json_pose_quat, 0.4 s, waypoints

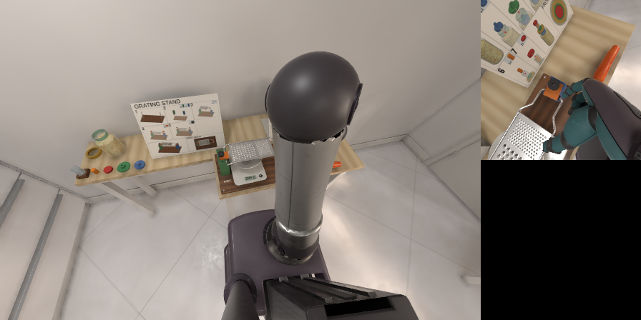R 434 -123 215, 36 61 -71, 29 -79 -54, 59, tips 15 -3 125, 15 97 125, 6 43 74, -10 40 66, -22 40 59. Base. Camera 10 147 778, 53 -5 -84, -10 -99 0
{"arm": {"position": [0.434, -0.123, 0.215], "rotation": [0.312, -0.920, -0.082, -0.224], "gripper": 0.059, "thumb": [0.015, -0.003, 0.125], "index": [0.015, 0.097, 0.125], "middle": [0.006, 0.043, 0.074], "ring": [-0.010, 0.040, 0.066], "little": [-0.022, 0.040, 0.059]}, "base": [0.000, 0.000, 0.000]}

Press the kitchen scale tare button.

{"arm": {"position": [0.399, -0.094, 0.201], "rotation": [0.418, -0.860, 0.144, -0.255], "gripper": 0.058, "middle": [0.006, 0.043, 0.075], "little": [-0.022, 0.040, 0.060]}}
